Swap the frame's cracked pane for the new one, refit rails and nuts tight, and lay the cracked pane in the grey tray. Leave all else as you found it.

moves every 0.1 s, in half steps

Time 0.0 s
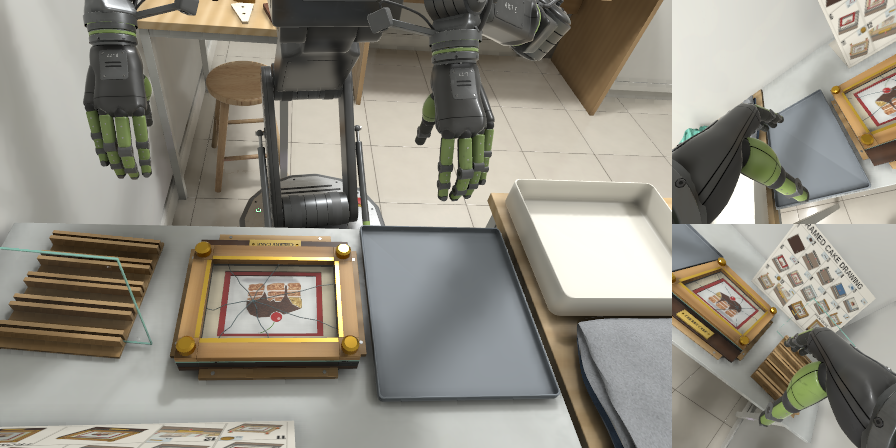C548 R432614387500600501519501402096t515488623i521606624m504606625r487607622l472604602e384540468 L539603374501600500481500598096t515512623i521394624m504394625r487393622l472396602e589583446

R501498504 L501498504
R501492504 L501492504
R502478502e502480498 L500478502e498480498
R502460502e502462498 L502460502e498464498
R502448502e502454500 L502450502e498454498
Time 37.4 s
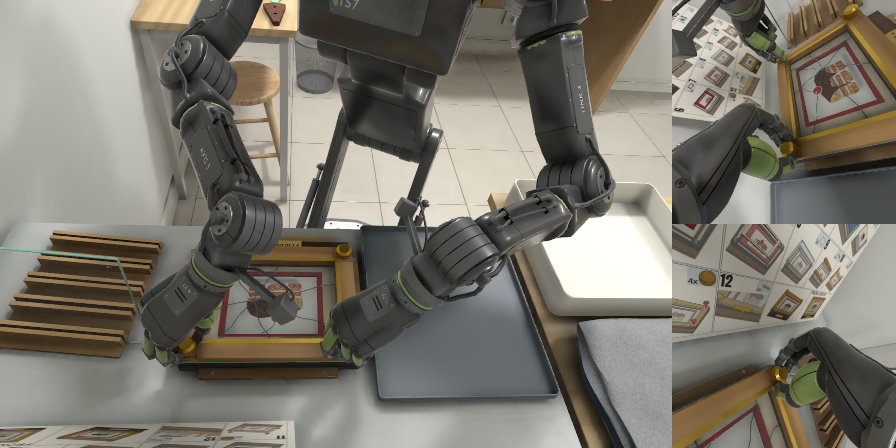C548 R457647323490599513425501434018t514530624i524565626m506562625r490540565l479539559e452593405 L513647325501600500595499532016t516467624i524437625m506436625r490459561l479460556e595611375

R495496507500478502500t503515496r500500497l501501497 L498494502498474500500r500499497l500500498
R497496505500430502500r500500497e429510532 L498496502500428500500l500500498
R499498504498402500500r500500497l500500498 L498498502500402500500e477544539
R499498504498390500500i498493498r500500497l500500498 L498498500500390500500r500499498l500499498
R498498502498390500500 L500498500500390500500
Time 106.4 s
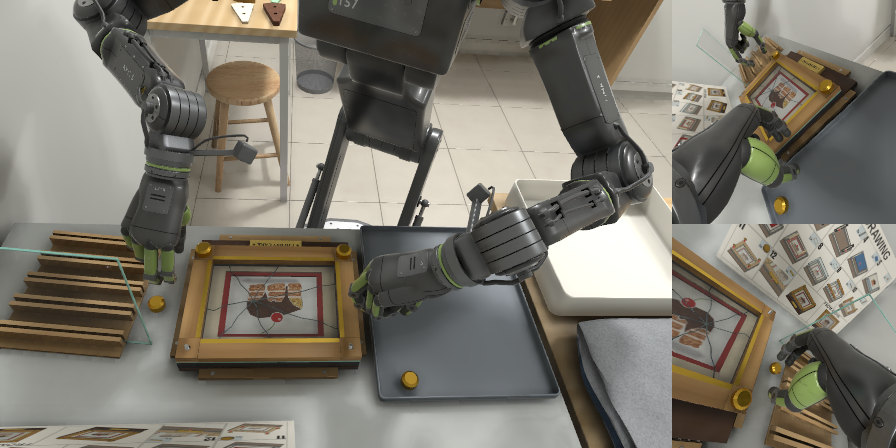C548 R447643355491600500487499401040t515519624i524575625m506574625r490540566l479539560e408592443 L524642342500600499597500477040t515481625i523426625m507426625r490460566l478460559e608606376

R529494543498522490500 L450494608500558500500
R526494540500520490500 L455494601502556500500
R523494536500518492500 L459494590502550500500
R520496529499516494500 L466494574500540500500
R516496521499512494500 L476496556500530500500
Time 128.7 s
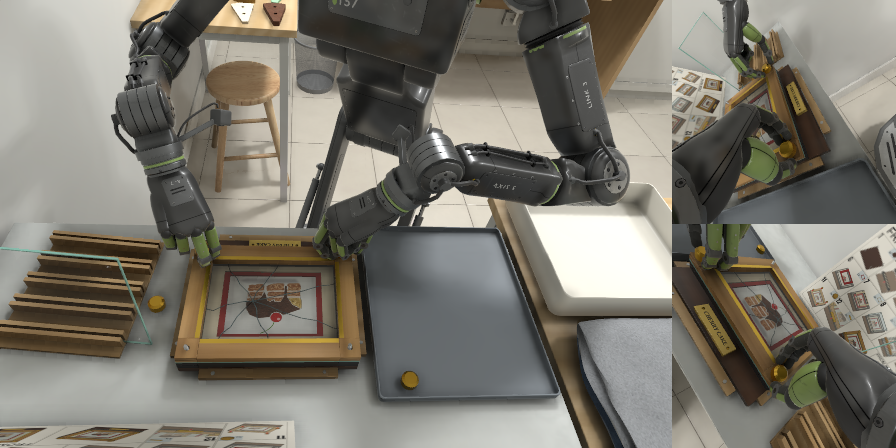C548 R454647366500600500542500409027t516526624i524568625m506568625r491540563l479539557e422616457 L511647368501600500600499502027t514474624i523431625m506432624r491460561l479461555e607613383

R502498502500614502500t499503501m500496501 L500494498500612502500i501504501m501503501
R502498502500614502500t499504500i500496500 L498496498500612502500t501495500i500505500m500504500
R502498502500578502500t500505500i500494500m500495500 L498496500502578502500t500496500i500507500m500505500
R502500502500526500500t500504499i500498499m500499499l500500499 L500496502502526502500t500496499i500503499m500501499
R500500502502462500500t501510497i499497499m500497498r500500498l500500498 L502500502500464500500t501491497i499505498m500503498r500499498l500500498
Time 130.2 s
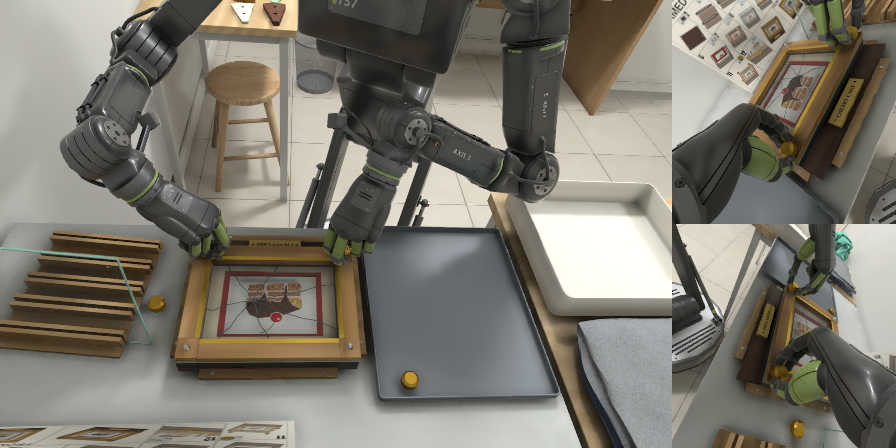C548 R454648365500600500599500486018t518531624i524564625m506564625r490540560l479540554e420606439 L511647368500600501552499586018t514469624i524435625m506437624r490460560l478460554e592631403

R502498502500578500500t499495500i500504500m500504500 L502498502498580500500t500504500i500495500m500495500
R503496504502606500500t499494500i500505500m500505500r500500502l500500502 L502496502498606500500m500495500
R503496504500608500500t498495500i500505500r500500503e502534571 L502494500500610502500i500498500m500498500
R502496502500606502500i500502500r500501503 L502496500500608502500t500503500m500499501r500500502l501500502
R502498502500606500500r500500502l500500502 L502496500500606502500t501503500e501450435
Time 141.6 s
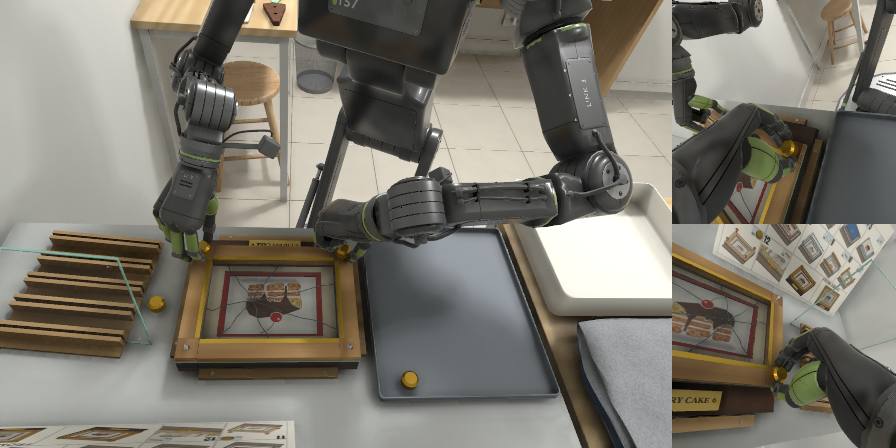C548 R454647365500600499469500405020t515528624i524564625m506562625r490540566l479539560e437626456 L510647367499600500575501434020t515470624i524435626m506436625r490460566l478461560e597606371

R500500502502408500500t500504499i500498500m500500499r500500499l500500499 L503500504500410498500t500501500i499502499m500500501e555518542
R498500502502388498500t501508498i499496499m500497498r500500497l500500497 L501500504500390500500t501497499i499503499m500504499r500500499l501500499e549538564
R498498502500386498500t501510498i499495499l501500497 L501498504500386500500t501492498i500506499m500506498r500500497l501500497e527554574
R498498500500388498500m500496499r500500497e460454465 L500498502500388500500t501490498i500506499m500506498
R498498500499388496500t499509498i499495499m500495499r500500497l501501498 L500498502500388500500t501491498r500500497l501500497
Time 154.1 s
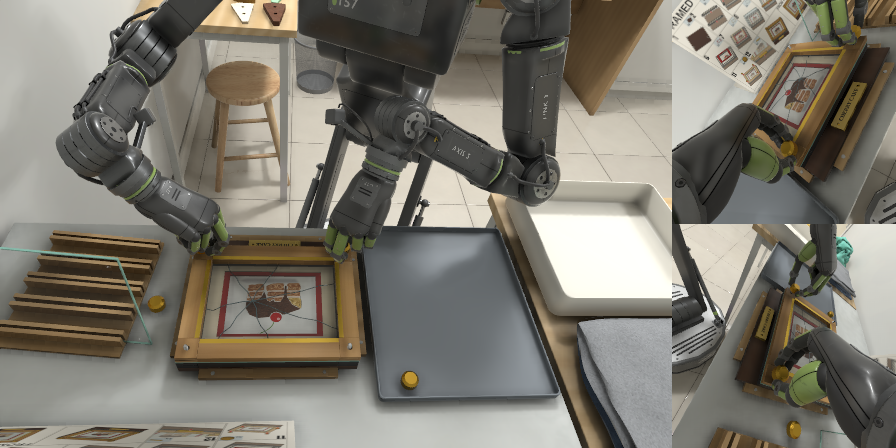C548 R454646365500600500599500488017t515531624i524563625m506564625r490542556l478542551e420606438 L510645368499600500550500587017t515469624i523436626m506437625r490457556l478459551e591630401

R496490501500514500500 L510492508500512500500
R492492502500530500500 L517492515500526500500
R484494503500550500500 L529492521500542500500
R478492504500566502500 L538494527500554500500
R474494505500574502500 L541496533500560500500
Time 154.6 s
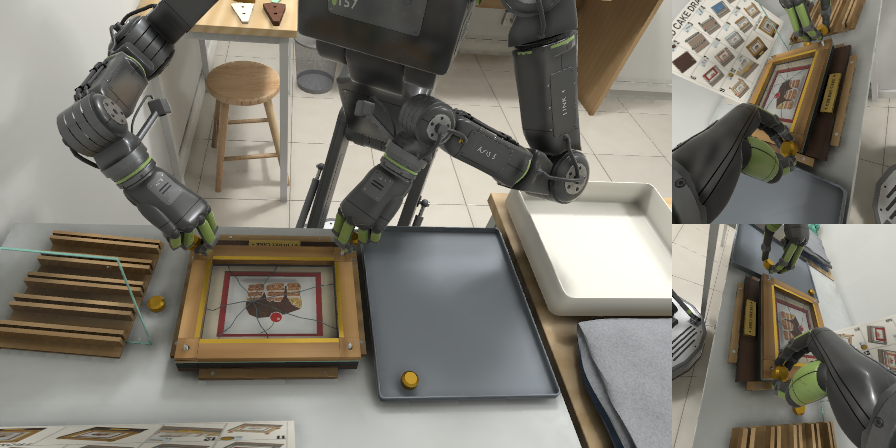C548 R451644365500600500592500460017t515531624i524563625m506564625r490542556l478542551e417607447 L515643371500600500569500572017t515469624i523436626m506437625r490457556l478459551e604624398

R474498503500574500500 L539496533500562502500t500493499m500502499l500499500
R476506503500574500500 L539502531500562502500t500491498i500505498
R476514503500574500500 L540512529500560500500m500503498
R474524503500576500500 L540522529500560500500t501491497i499506498
R476530503500572500500e527532531 L538528527500558502500t502490498m500504499
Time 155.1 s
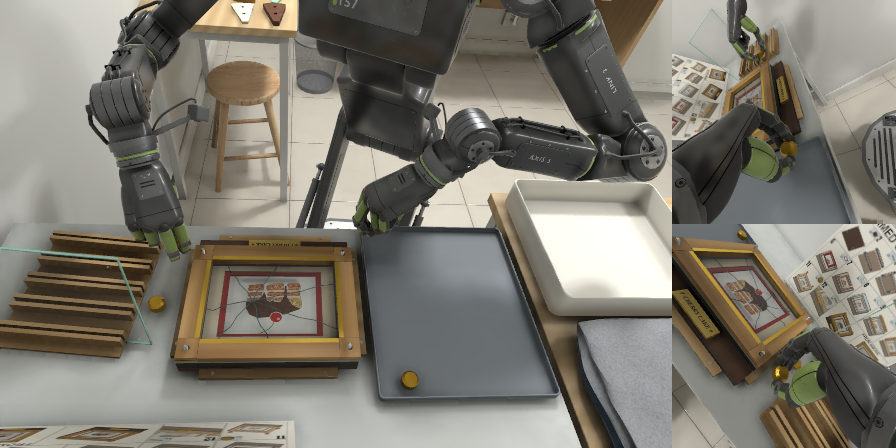C548 R443647366500600500537500407017t515531624i524563625m506564625r490542556l478542551e416612460 L527646380500600500599500516017t514469624i524436625m506437624r490457556l478458551e625607394

R482532502500558502500 L531528522500546502500
R488532502500540502500 L522528516500532500500
R494528503500520500500 L510526508500518500500t501492498i499506499m500503499
R498522502 L503522504t501494498i500505499m500502499
R498520500 L501520504
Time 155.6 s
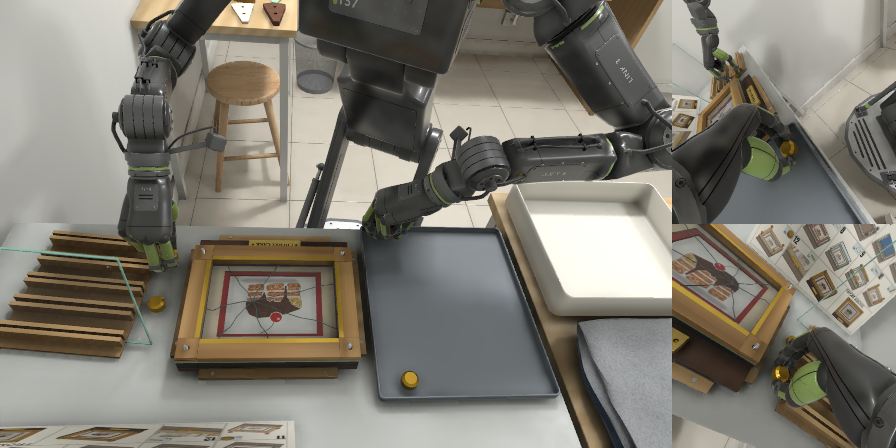C548 R440655366501600500506500400017t515531624i524563625m506564625r490542556l478542551e422618464 L532654383499600500599501489017t514469624i524436625m506438625r490457556l478458551e629602393

R500518502500500502500 L500518502i499505499
R502512502 L500512502
R500508502 L500508502
R500504502
L500500502
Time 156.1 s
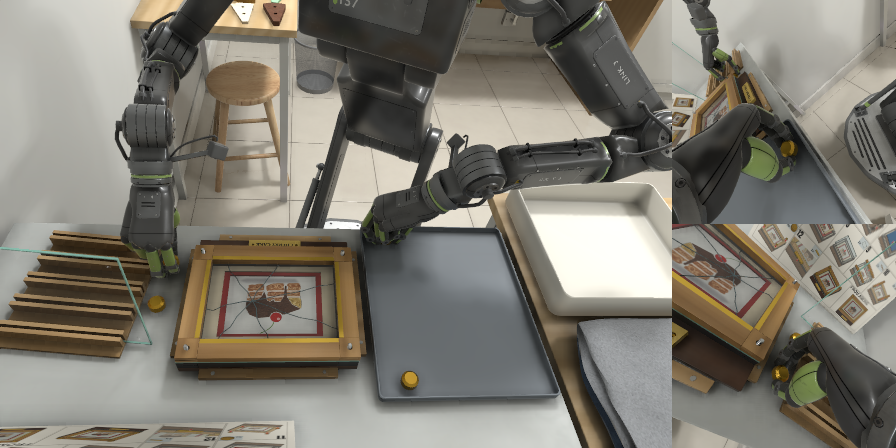C548 R440658366500600500506500400017t515531624i524562625m506563625r490542556l478542551e423618464 L532657384499600500599501490017t514469624i524436626m506438625r490457556l478458551e629603394

hold
hold
R501500504t501504499i499498500m500497499 Lt500496499i500502499m500501499
R501498504t500501500i500500501m500499500 Lt500499500i500500501m500501500
Rt500498500i500502500m500502500 Lt500502500i500498500m500498500
R500498502t500496500i500504500m500504500 Lt500505500i500496500m500496500
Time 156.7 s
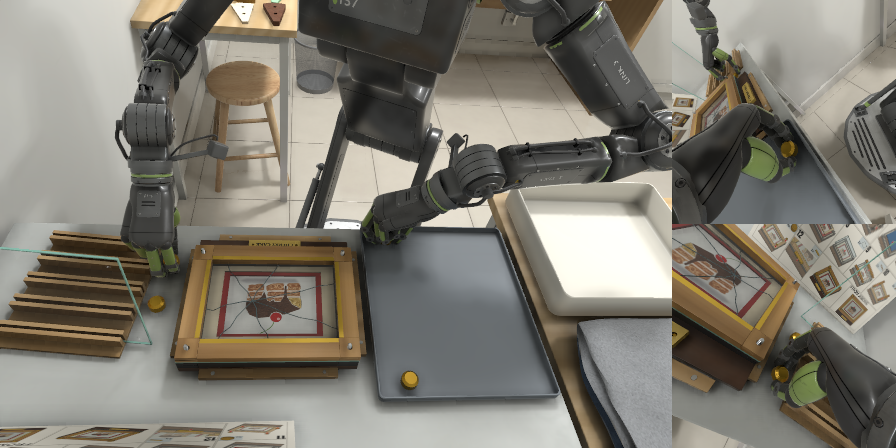C548 R440658366500600500506500400020t515529624i524563625m506565625r490542556l478542551e423618464 L532657384499600500599501490020t514471624i524435626m506436625r490457556l478458551e629603394

Rt500491500i500510500m500509500r500499502l500499501 Lt500510500i500489499m500490500r500501502l500501501
Rt500492500i500511500m500510500r500497503l501498505 Lt501511500i500489499r500500504l501502505
Ri500510499m500506500r500499506l500499504 Lt501510500i500494499r500501503l500501503
Ri500507499m500501500r500499504l501498504 Lt501507500i500499500r500502506l501501505
Ri500501500r500500503l501499504 Lt501505500i500502500r500502505l501501504
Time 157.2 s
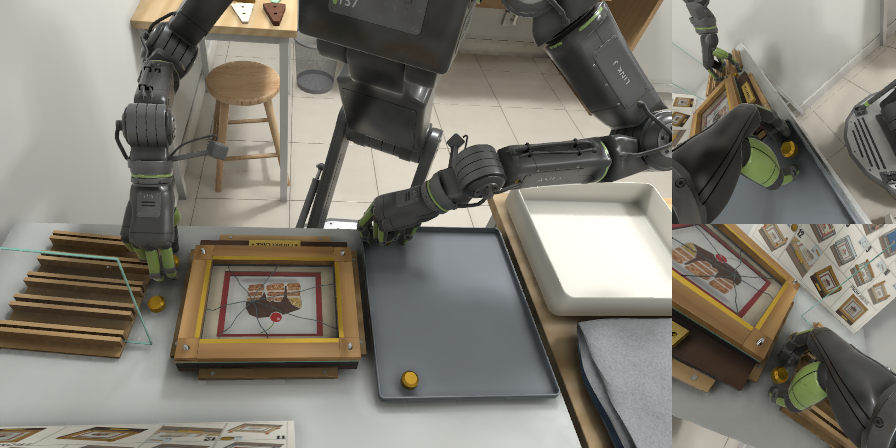C548 R440658366500600500506501400040t515520624i524577624m506574625r490540562l478539556e423618464 L532657384500600500599500490041t515483624i524425625m506427625r490459562l478460556e629603394

R500494502t500493501i500504501m500507501r500500502l501500504 L500496502t501510500i500495500m500491500r500501505
R500476502t500482501i500515501m500521500r500500502 L500476502t501523499i500482500m500477500
R500454502t500471499i500526500m500530499r500500502 L500452502t500529498i500472500m500463498l500500501
R500442502t500475498m500524499r500500502l500500501 L500440502t499520498i500477499m500475499
R500444502i500512498r500500502 L498442500t499508499m500489500
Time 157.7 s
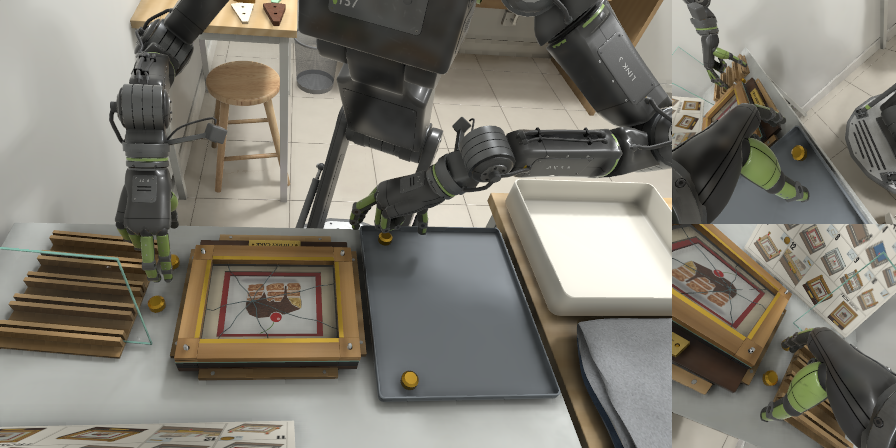C548 R440649366500600500506500400096t515490624i524602625m507604625r490540565l479539559e421617463 L532647383499600500599501490096t515512622i524397625m506392624r490460566l479461559e630600392

R507462503498492500500i500505499 L492462489i500496499m500500501
R517480505498482500500 L483482475502498500500
R528490509496470503500 L469492455506496499500
R541492512494456503500 L455496436506494499500
R552492514495444505500 L441496418506492501500
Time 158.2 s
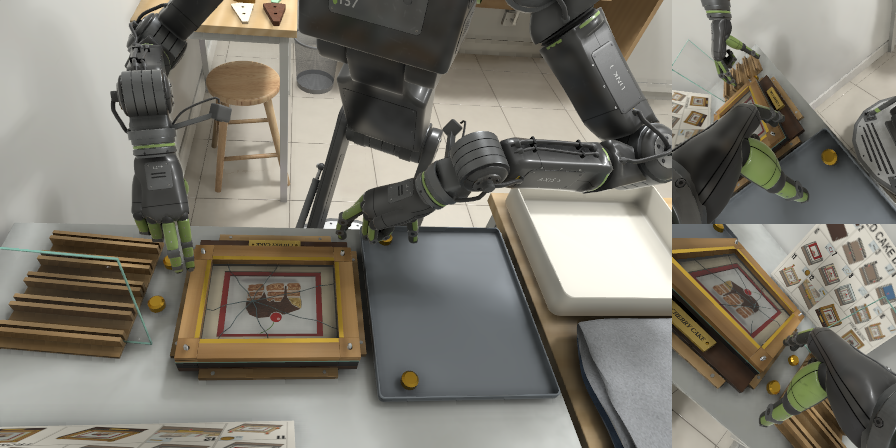C548 R447644368498600497533498406096t515488623i524606624m507606625r490540566l479539560e418614462 L523644372500600504600500493096t515512623i524394624m506393625r490460566l479461559e621604386

R558492517493434505500 L432496405508492500500
R565492520491426506500 L426494394508490500500
R569494521493422505500 L423496387508490500500
R571494521493422505500 L420496385508490498500
R569496521491422506500 L422496385508490498500
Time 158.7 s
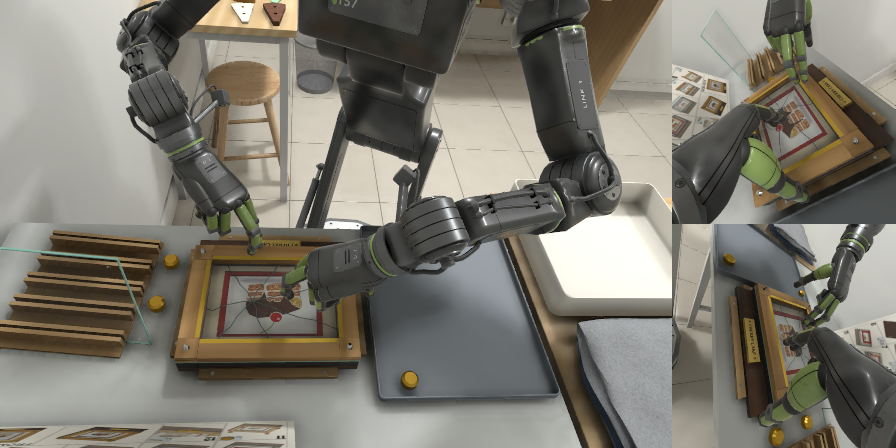C548 R463643372496599488583496444096t515488623i524606624m507606625r490540566l479539560e416611457 L504643345500599513600500501096t515512623i524394624m506393625r490460566l479461559e594607371

R567496519491426504500 L425496390508490500500
R563496518493430504500 L431498399506490501500
R554496518495440505500 L440500412504490499500
R546496515495450505500 L451500426504492499500
R533496510496464503500 L468498449502494500500
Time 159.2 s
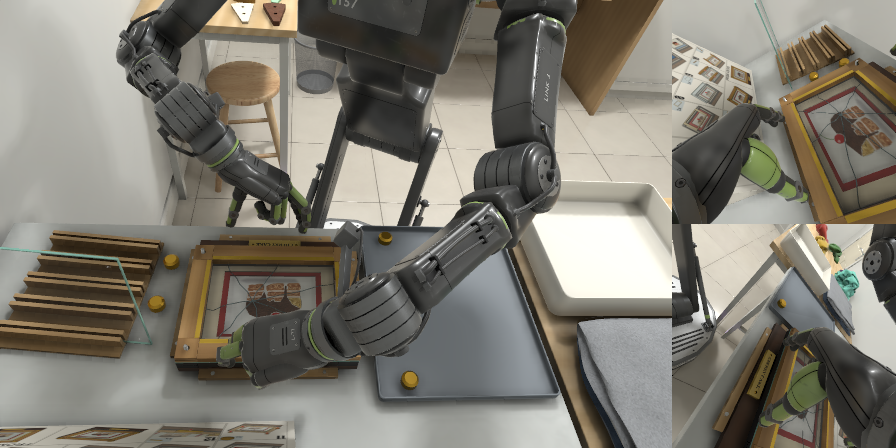C548 R479643376501598481600499503096t515488623i524606624m507606625r490540566l479539560e420610446 L486642319499598521600499509096t515512623i524394624m506393625r490460566l479461559e564597362

R522498506498478500500 L482500469
R511506504498488500500 L493508485498498500500
R504514499 L498512500
R501518496 L502518508
R501518496 L502518508
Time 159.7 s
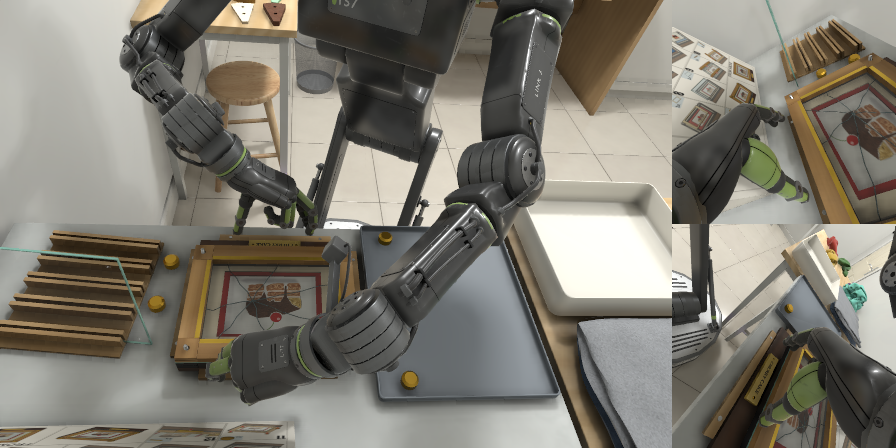C548 R482646376503598479599500514096t515488623i524606624m507606625r490540566l479539560e422610444 L483646315499598521599499510096t515512623i524394624m506393625r490460566l479461559e557595361

R502510498 L501510506
hold
hold
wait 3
L505498503
hold
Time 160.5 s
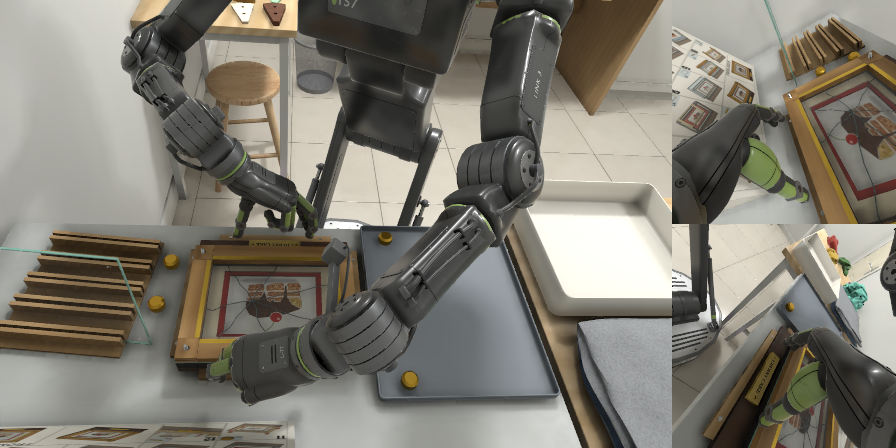C548 R482647376503598479599500513096t515488623i524606624m507606625r490540566l479539560e422611444 L483647316499598521599499510096t515512623i524394624m506393625r490460566l479461559e557595362

hold
hold
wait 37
R502508502 L501506504
R502520500 L501518504
R502528500 L503526504
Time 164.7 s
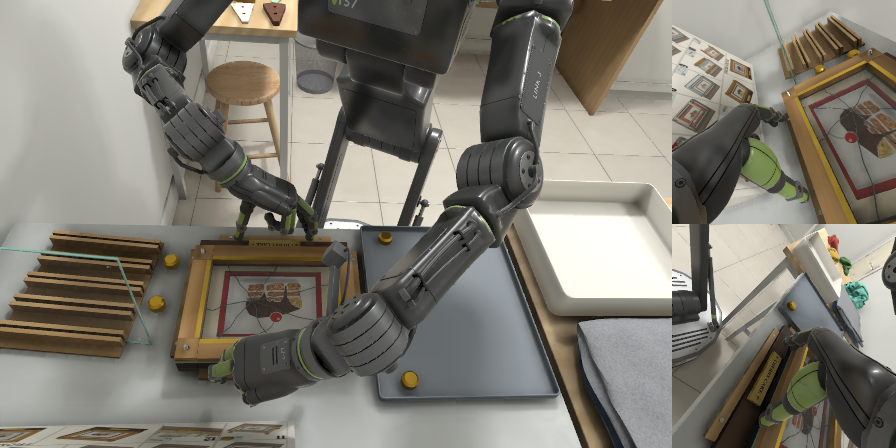C548 R482649376503598480599500513096t515488623i524606624m507606625r490540566l479539560e423612444 L483649316499598521599499510096t515512623i524394624m506393625r490460566l479461559e557596362

R502530500500502500500 L503526504
R504526499 L503522504500498500500
R504518499 L503516506
R501508496 L502508508
R501500494 L502500510
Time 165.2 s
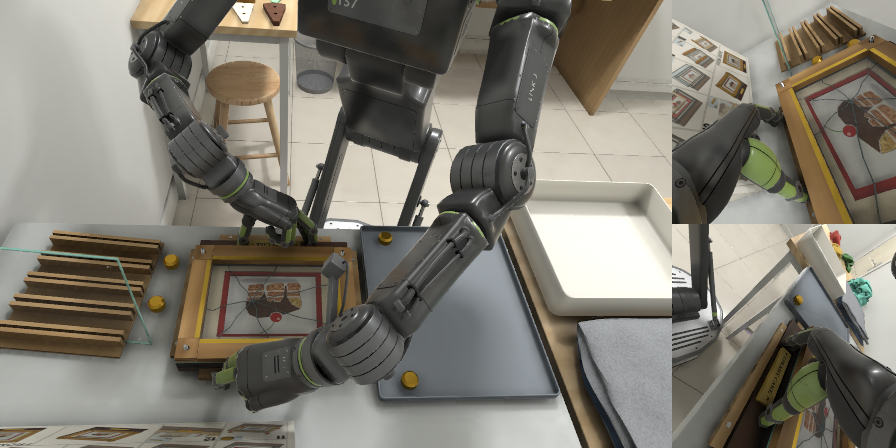C548 R483655375503598480599500513096t515488623i524606624m507606625r490540566l479539560e424613445 L484655317499598521599499511096t515512623i524394624m506393625r490460566l479461559e556598364

R502496491 L502496512
R502498491 L502496512
R500498492 L500498512
R500496492 L500498510
R501494494 L500494508t503500500i501500500
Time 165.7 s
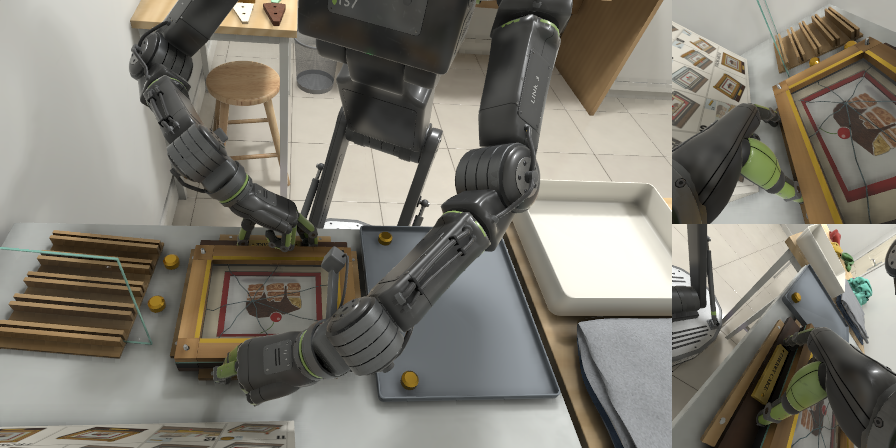C548 R483655373503598480599500513096t518488623i524606624m508607625r490540566l479539560e425613443 L484654318499598521599499512096t512512623i522394624m506393625r490460566l479461559e558600364

R501490496t496500500m497500501 L500490508
R502484498t494500500 L500486508t505501500i502500500
R502478498m496499500 L499480506i503500500
R501474496t493499499 L500474508t506501500
R501470496t493499499m496499500 L500472508t506500500i504500500
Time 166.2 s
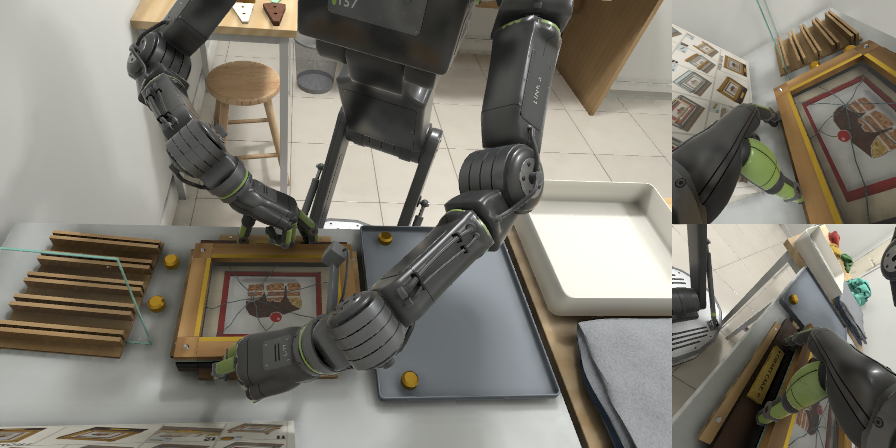C548 R483652373503598480599500513096t518488623i524606624m508607625r490540566l479539560e425612442 L484651318499598521599499511096t512512622i522394624m506393625r490460566l479461559e560599364

R501468494t492499499m496499500 L500472510t507500500
R500468492m496499500 L498470511t508500500i504501500
R500470492t492499499 L498472513t509499500i504502501
R500476490t491499498m495499500 L498478513t511498501i504504501
R500482490t490499498 L496486513t510498501i505505502
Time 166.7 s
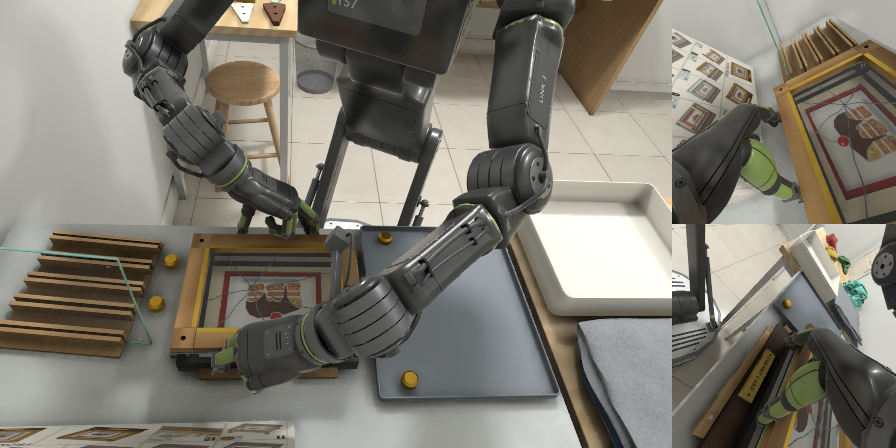C548 R483647373503598481599500513096t518488623i524606624m508607625r490540566l479539560e424610440 L484645319499598520599499512096t512511622i522394624m506393625r490460566l479461559e562598363

Rt489499498 L496494513i505506502
R500492492t488499499m495499501 Li505507502
Rm494499501 Lt508498500i505508502
Rt486499498 Lt506497500
Rt487498498 Lt508497501i506507502
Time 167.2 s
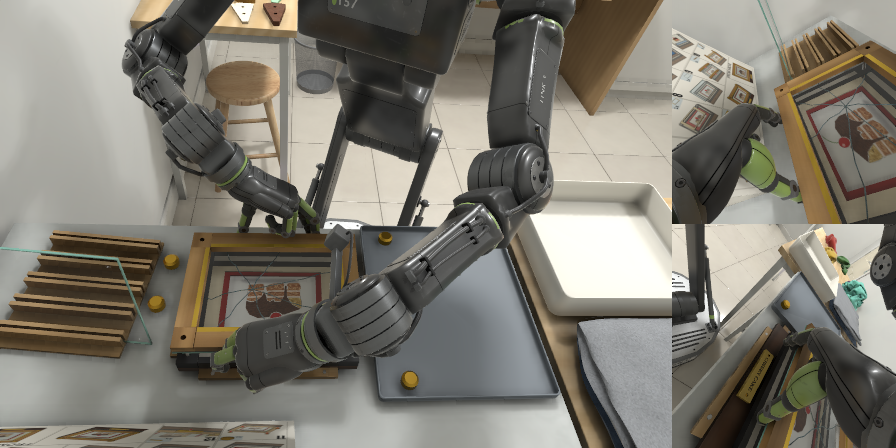C548 R483646372503598481599500513096t518489624i524606624m507607625r490540566l479539560e424610440 L484644318498598520599499512096t511511622i522397625m506393625r490460566l479461559e562598363

R511494492 L509498515t503497501i506508502
R529494494t487498497m495498500 L528498517t508497501i506509502
R546492495t487497497m495497500 L544498518
R556492495 L555498520i506509502
R564494495 L563500520t505498501i506509502
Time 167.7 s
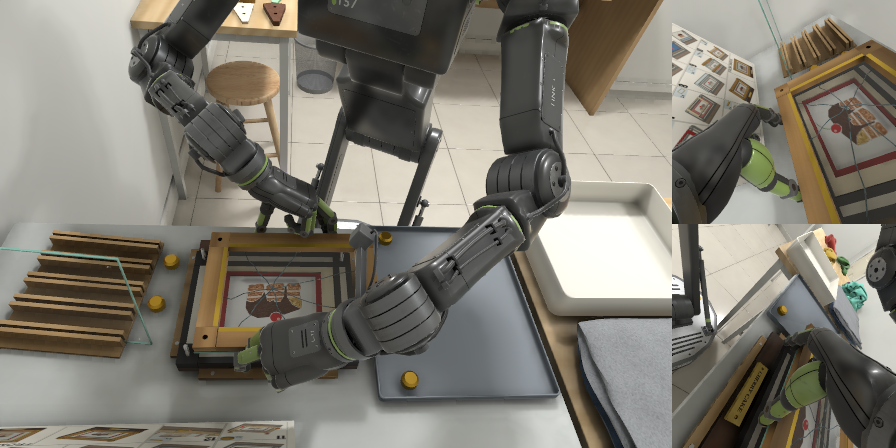C548 R490646373503598481599500513096t516488623i524606624m506606625r490540566l479539560e427612438 L491644319498598520599499513096t511510622i522399625m506393625r490460566l479461559e571601363

R569494497 L567500521t508498501i507510502
R571494496t490498498 L571500521t503498500e565508510
R575494497 L576500522t507498501e567504511
R577494499t491497498m496498500 L578500521
R577494497t492497498m496498501 L578498521t508499501
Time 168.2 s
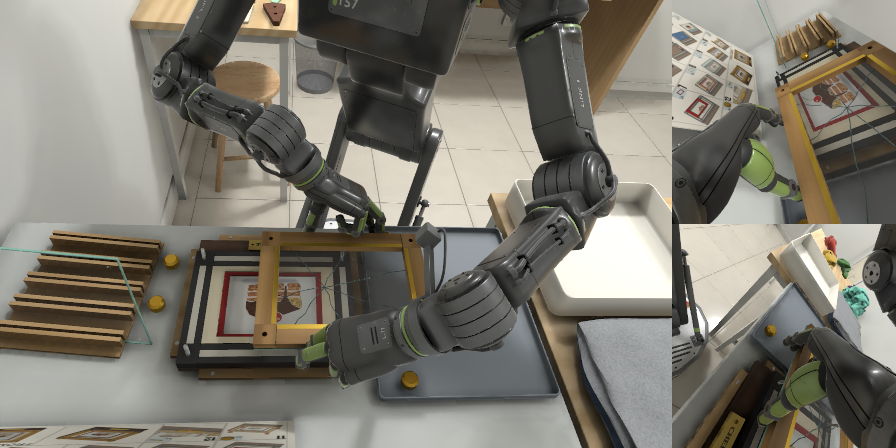C548 R512646375503598481599500513096t517488623i524606624m506606625r490540566l479539560e438616432 L513644321498598520599500513096t511510622i523401626m506393625r490460566l479461559e589603366

R577494497t493497498 L578500521t505498501
R575494497498502500500 L578500521t507499500
R571496498 L573500520t506499500
R565496499t493496498 L569500519t508499500
R559496499m496498500 L561500521t507499501
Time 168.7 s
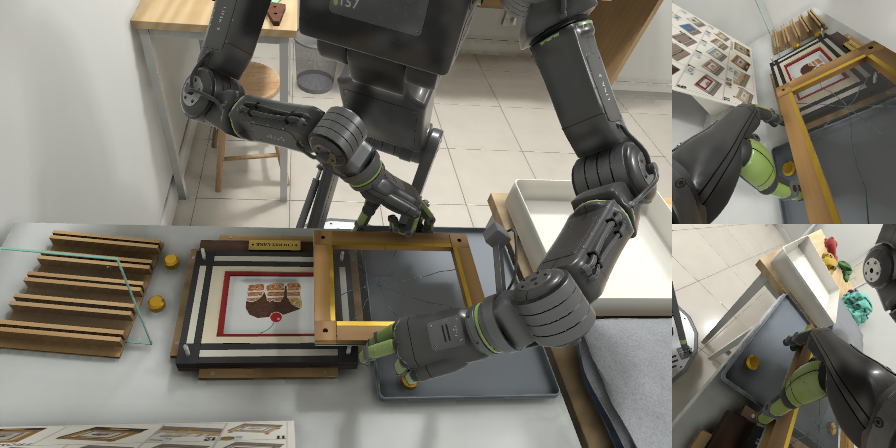C548 R533646377503598481599500513096t518488623i524606624m506607626r490540566l479539560e452618426 L534644322498598520599500513096t512509622i524402626m506393625r490460566l479461559e605602372

R552494496 L554498518t505499501
R546496495 L548502517502504500500t507499501
R542500496e526486477 L544506518t507499500
R540506496m495498500e517478472 L542510516
R538508495e515478473 L540512515t506499500i504506501
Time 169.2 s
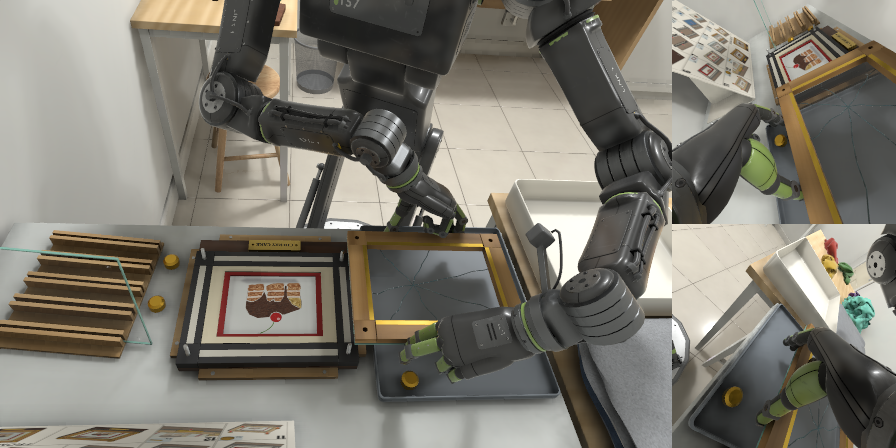C548 R547647378503598481599500514096t519487623i524606624m507606625r490540566l479539560e460616421 L547646324497598520599500513096t513509623i524403626m506393625r490460566l479461559e614600376

R533510493t492497497m495498500e513480475 L536516515t507499500
R529512494e513478475 L534518516t506499500
R523510493m494498500e512480479 L527514515t507500500
R517508493e511484484 L521512514i503506501
R509504492t492496498e510490488 L513508514t506499500
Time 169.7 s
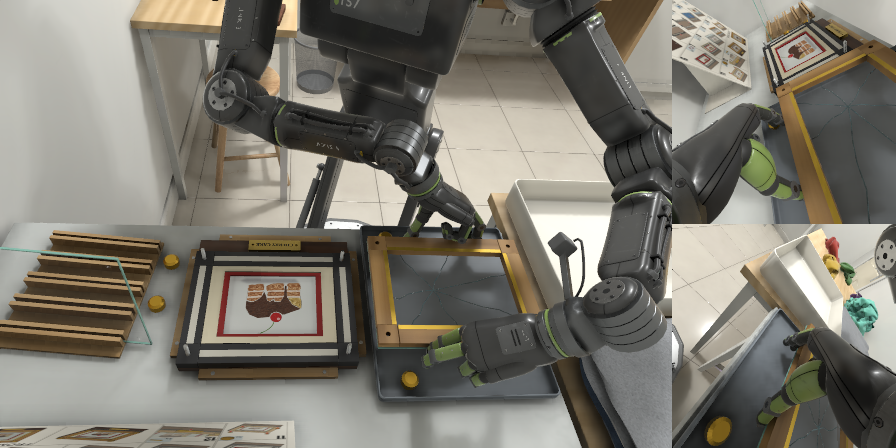C548 R555651379503598481599500514096t519487622i524606624m507607625r490540566l479539560e463611416 L555649324497598520599500512096t513509622i524403626m506393625r490460566l479461559e618600379

R500498492t492497498 L507504513
Rt492498498 Lt505499501
Rt493498498m495497501 Li503506501
Lt507499501
Lt507499500
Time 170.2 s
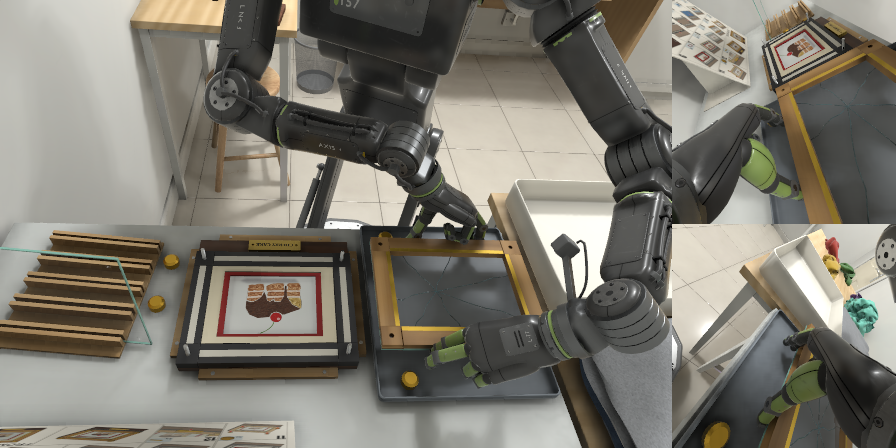C548 R556651379503598481599500514096t518487621i524606624m506607625r490540566l479539560e463611415 L556650324497598520599500512095t512509623i523403626m506393625r490460566l479461559e619600380

hold
hold
hold
hold
Li503505501
hold
Rt492498498
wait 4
Rm496496501
Rt492498499
hold
Li503506501
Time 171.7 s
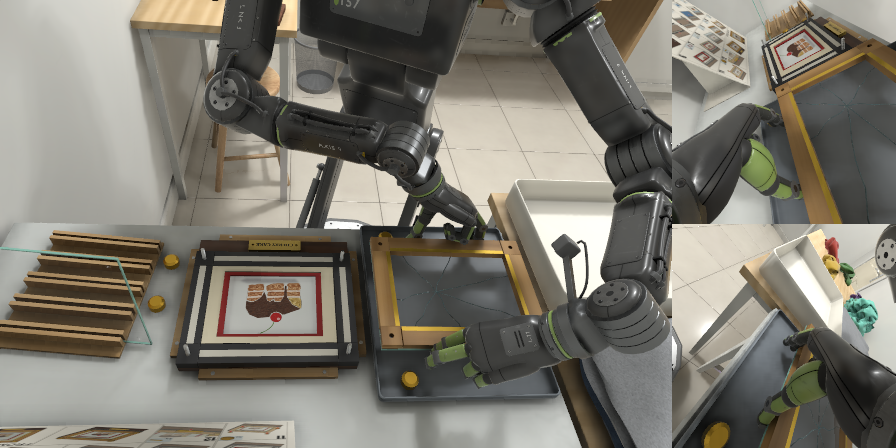C548 R556651379503598481599499514096t518487621i524606624m506606625r490540566l479539560e463611415 L557650324497598520599500512095t512508623i523403626m506393625r490460566l479461559e619600380

R496498491
R494500491e500488490 L498502513
R494500491498500500500e495484487 L500504512
R494502489e497484486 L500506512502500498500
R494502489e498488488 L500506512
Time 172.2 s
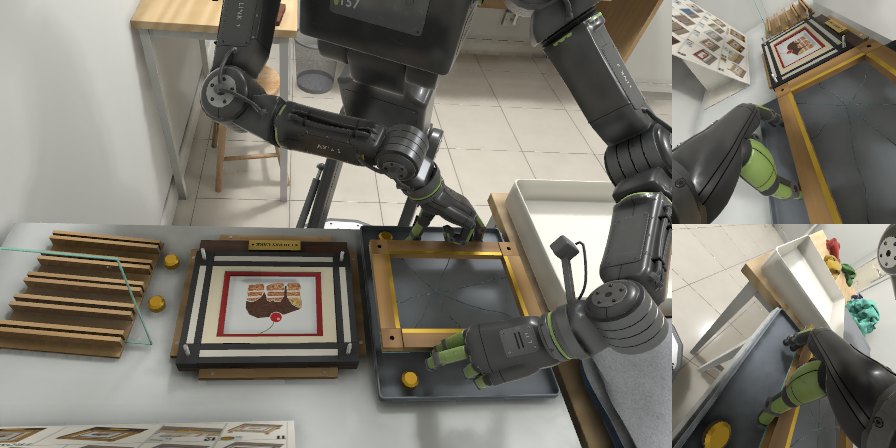C548 R556653379503598481599499515096t518486621i524606624m506606626r490540566l479539560e462609414 L557651324498598519599500513095t512508623i523404626m506393625r490460566l479461559e619600380

R494502489498500500500m496497500 L500506512
R494506489 L498508513
R494508491m496498500 L498510513
R494508491 L498514513504502499500
R494510491t492499499m496498501 L498516513
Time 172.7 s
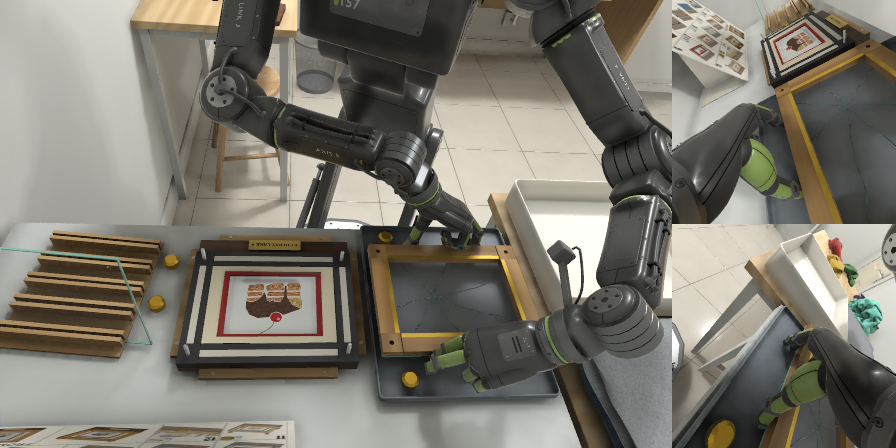C548 R556656379503598481599500516096t518486621i524606624m507606625r490540566l479539560e462609414 L557654324498598520599500514094t513508622i522404626m506393625r490460566l479461559e618601380

R496510491 L496514513502502500500
R496508491 L496510513
R496502493t491498498 L498506513
R495502495 L498504509i505505501
R495500497498504502500 L497504507502504500500
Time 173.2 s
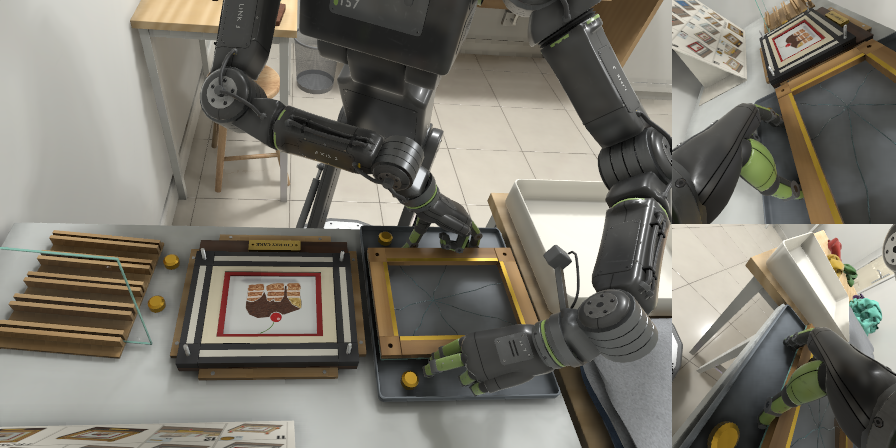C548 R556657379504598481599498515096t517486621i524606624m506606625r490540566l479539560e462610415 L557656324498598520599499514094t514508622i523405627m506393625r490460566l479461559e618602380

R496500501m496498500 L497502505i504504501
R498500500 L496500503502504500500
R498500500i500499500
R498500500498502502500 L499500504
R498500500t495499499 L499500504i502502500
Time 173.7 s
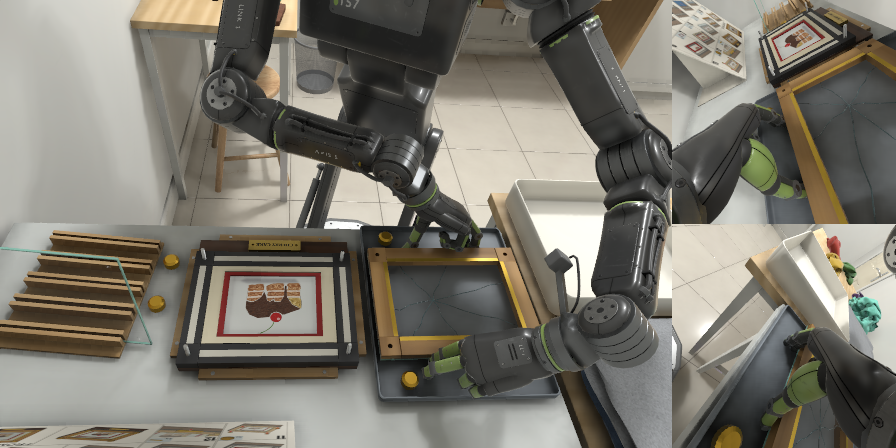C548 R556657380504598480599498514096t514486621i523606624m504606625r490540566l479539560e462611415 L557656323498598520599499512094t516509623i525406627m507393625r490460566l479461559e616602379

R498500500499502504500m498499501 Li501501500
R498500502m499499501 L499500504502504500500t503500500
R496500503498502502500t497499499 L498500502t502500500m499500500
R496500503m500500501 L498500500i500499500m499501500
R497500507t499499500 L498500498
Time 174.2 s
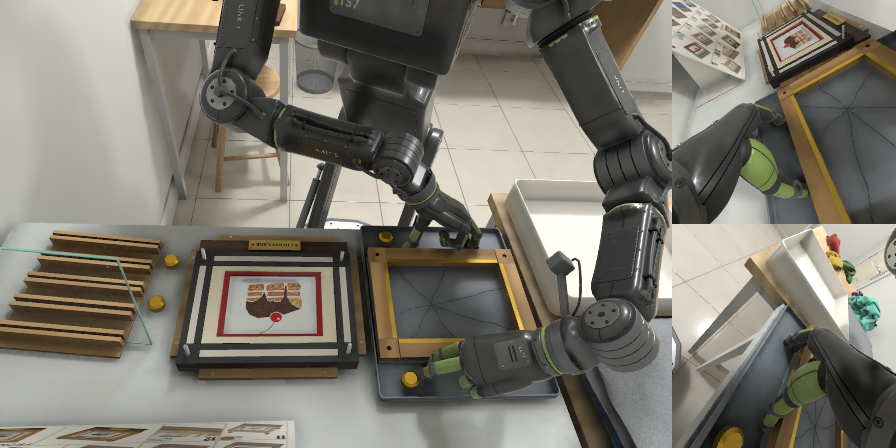C548 R556657380504598480599499512096t512486620i523606624m504606626r490540566l479539560e461611415 L557656323498598521599500510093t518509623i525406627m507394625r490460566l479461559e615602378

R498500511i500499500m501500500 L499498494i499499500
R498500511t501499500i500497501 L499498494t502501501i499499500
Rt503502502i500496501m502500500 Lt501503501i499492499m499500501
Ri500495502m502500500 Lt500503501i500490498
R499500504500500502500t502502502i500495502m502500500 Lt496502500i500492498
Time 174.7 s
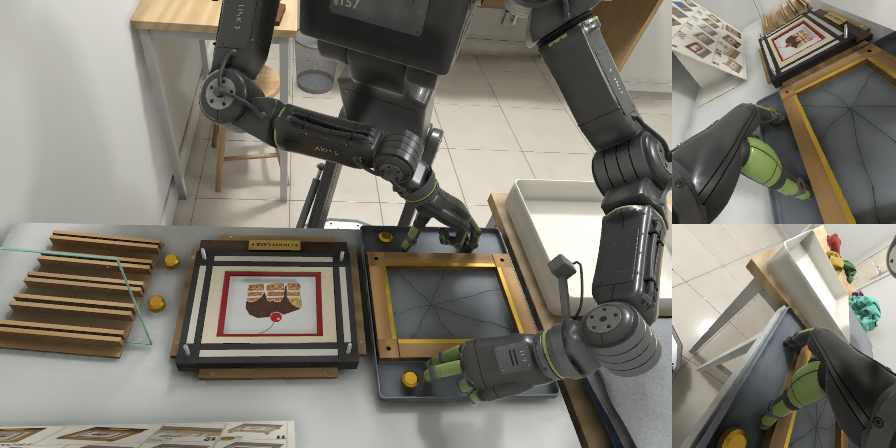C548 R556657381503598479599499512096t514487622i523603625m505606626r490540566l479539560e461611416 L556656321498598521599500510096t519512623i524396625m506394626r490460566l479461559e614602377

Ri501494502m502500500 Li500496499
Ri501494501
R496496503t501500500 L500494502
R495486505500498502500 L502484500500498498500
R495474505500496502500m499500500 L502472498498496498500
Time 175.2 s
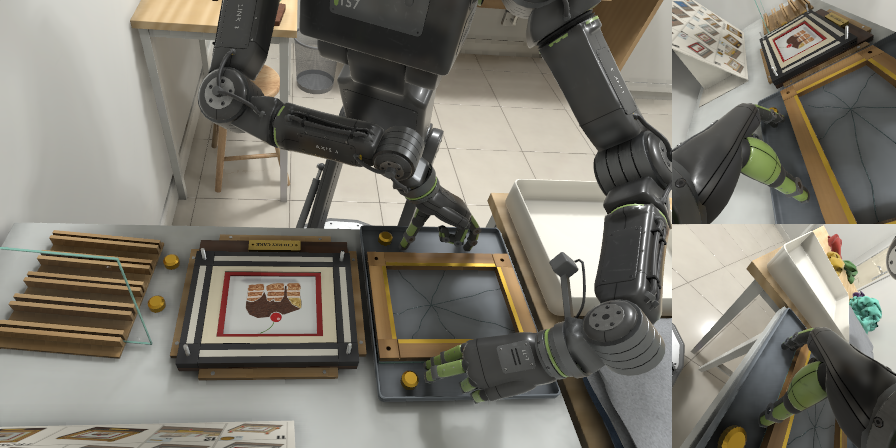C548 R555655382503598480599500513096t515488623i524598626m507606626r490540566l479539560e461611415 L557654321499598521599499511096t516512623i524395625m505394626r490460566l479461559e614602377

R495462505498496502500i500504500 L500464498m501500500
R489454506498500500500t500515502i500491500m499490500e486476482 L500456500500498500500t499488502i500511501m501511500
R474446505500512498500t500517502m500488500e466464480 L500446502500498500500t499486502i500513501m501512500
R456438503501524496500m500489499e451470491 L498444502t500487501i500512500m500510499
R439430502501536494500t500509499i500493499m500489499 L498448502i500510499m500511499
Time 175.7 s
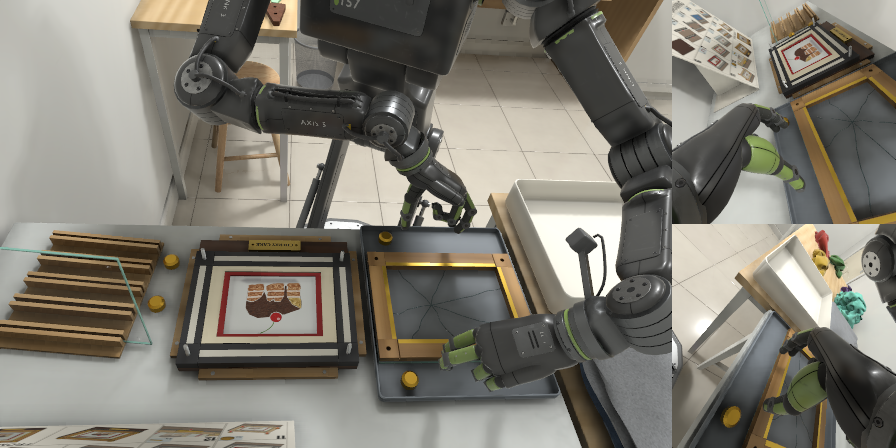C548 R548641382502598480600498501071t515504625i524588626m506593625r490540566l479539560e453604412 L557642320498598520599499513076t515499625i524410626m506406625r490460566l479461559e617597377

R427428500501544494500t500509499i500491499m500488500 L499460504i500511500m500512500
R422432495501546494500t500511499i500490499m500488500 L499478504i500512500m500512500
R420440489503544493500t500512500i500488500m500488500 Lt500498498i500505500m500506500
R418448486503540495500t500510500i500495500m500488500e451500530 Lt500492499i500504500m500505500
R417454480501536496500t500502500i500495500m500495500e455500531 Lt500490500m500504500
